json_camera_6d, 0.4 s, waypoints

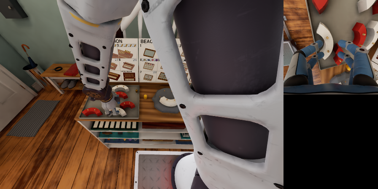R -160 74 572, 0 43 91, 0 -91 43, 39, tips 19 -28 147, 18 27 146, -18 28 146, -18 -28 147. Base. Camera 552, 0 -66 -76
{"arm": {"position": [-0.160, 0.074, 0.572], "rotation": [-1.000, 0.000, 0.003, 0.001, -0.905, 0.425], "gripper": 0.039, "thumb": [0.019, -0.028, 0.147], "index": [0.018, 0.027, 0.146], "middle": [-0.018, 0.028, 0.146], "ring": [-0.018, -0.028, 0.147]}, "base": [0.000, 0.000, 0.000]}

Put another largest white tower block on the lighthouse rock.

{"arm": {"position": [-0.161, 0.094, 0.595], "rotation": [-1.000, 0.000, 0.002, 0.001, -0.905, 0.424], "gripper": 0.039, "thumb": [0.019, -0.027, 0.147], "index": [0.018, 0.027, 0.146], "middle": [-0.018, 0.027, 0.146], "ring": [-0.018, -0.027, 0.147]}, "base": [0.000, 0.000, 0.000]}
